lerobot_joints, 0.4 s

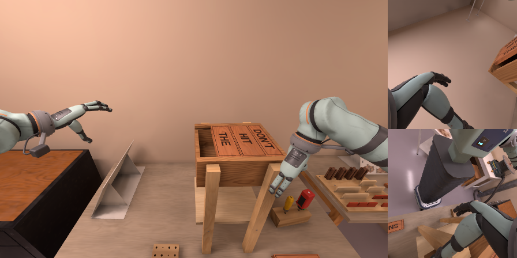R joints 35 80 -13 119 153 -125 -22, 331 -331 1259, 20 -30 -93, -34 87 -35, 81, tips 13 -15 102, 18 93 102, 4 94 104. L joints 49 70 -26 107 96 -39 9, 540 202 1380, 51 -42 -75, -55 51 -66, 81, tips 13 15 100, 18 -94 101, 3 -94 103. Torso joints 448. Base. Head -10 30. Camera 82 -16 1606, 85 -15 -50, -17 -99 0
{"right_j1.pos": 35.4, "right_j2.pos": 80.3, "right_j3.pos": -13.2, "right_j4.pos": 118.9, "right_j5.pos": 153.4, "right_j6.pos": -125.2, "right_j7.pos": -21.7, "right_grip.pos": 100, "right_thumb_x.pos": 12.7, "right_thumb_y.pos": -14.6, "right_thumb_z.pos": 101.5, "right_index_x.pos": 18.2, "right_index_y.pos": 92.7, "right_index_z.pos": 102.1, "right_middle_x.pos": 3.5, "right_middle_y.pos": 93.5, "right_middle_z.pos": 103.8, "left_j1.pos": 49.0, "left_j2.pos": 70.0, "left_j3.pos": -26.1, "left_j4.pos": 106.5, "left_j5.pos": 96.4, "left_j6.pos": -39.0, "left_j7.pos": 9.5, "left_grip.pos": 100, "left_thumb_x.pos": 12.6, "left_thumb_y.pos": 15.2, "left_thumb_z.pos": 100.5, "left_index_x.pos": 18.0, "left_index_y.pos": -93.7, "left_index_z.pos": 101.2, "left_middle_x.pos": 3.2, "left_middle_y.pos": -94.3, "left_middle_z.pos": 102.7, "t1.pos": 448.3, "forward.pos": 0.0, "left.pos": 0.0, "turn_left.pos": 0.0, "pan.pos": -9.8, "tilt.pos": 30.1}

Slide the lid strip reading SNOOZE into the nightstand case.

{"right_j1.pos": 6.5, "right_j2.pos": 82.4, "right_j3.pos": 5.8, "right_j4.pos": 118.9, "right_j5.pos": 154.5, "right_j6.pos": -131.2, "right_j7.pos": -43.0, "right_grip.pos": 100, "right_thumb_x.pos": 12.7, "right_thumb_y.pos": -14.0, "right_thumb_z.pos": 101.0, "right_index_x.pos": 18.0, "right_index_y.pos": 93.2, "right_index_z.pos": 102.0, "right_middle_x.pos": 3.6, "right_middle_y.pos": 93.7, "right_middle_z.pos": 103.8, "left_j1.pos": 49.1, "left_j2.pos": 70.0, "left_j3.pos": -26.2, "left_j4.pos": 106.5, "left_j5.pos": 96.3, "left_j6.pos": -39.1, "left_j7.pos": 9.5, "left_grip.pos": 100, "left_thumb_x.pos": 12.7, "left_thumb_y.pos": 15.0, "left_thumb_z.pos": 101.1, "left_index_x.pos": 18.0, "left_index_y.pos": -93.7, "left_index_z.pos": 101.3, "left_middle_x.pos": 3.3, "left_middle_y.pos": -93.5, "left_middle_z.pos": 103.2, "t1.pos": 448.1, "forward.pos": 0.0, "left.pos": -0.2, "turn_left.pos": 0.0, "pan.pos": -9.8, "tilt.pos": 30.1}
